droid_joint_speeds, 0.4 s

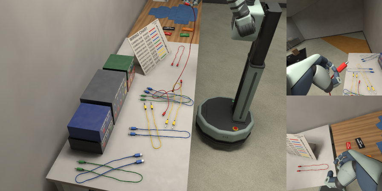R joints 151 14 -43 93 -65 -40 64, 476 -308 1148, -10 84 -53, 65 -34 -68, 14, tips 14 20 91, 14 58 92, 5 37 62, -8 34 56. L joints 151 -10 -37 61 72 -69 44, 432 464 1391, 39 36 -85, 68 -74 0, 0, tips 14 -30 91, 16 -43 92, 5 -37 53, -8 -36 47. Torso joints 761. Base. Camera 382 1773 1867, 17 -74 -65, -98 -22 -1

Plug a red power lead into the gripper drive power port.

[0.01, -0.05, 0.01, 0.03, 0.01, 0.02, 0.01, 0.82, 0.000, 0.000, 0.000, 0.000, 0.000, 0.000, 0.000, 0.000, 0.000, 0.000, 0.000, 0.000, 0.00, 0.04, 0.01, -0.01, -0.02, 0.03, 0.01, 0.99, 0.000, 0.000, 0.000, 0.000, 0.000, 0.000, 0.000, 0.000, 0.000, 0.000, 0.000, 0.000, 0.000, 0.003, 0.069, -0.001]
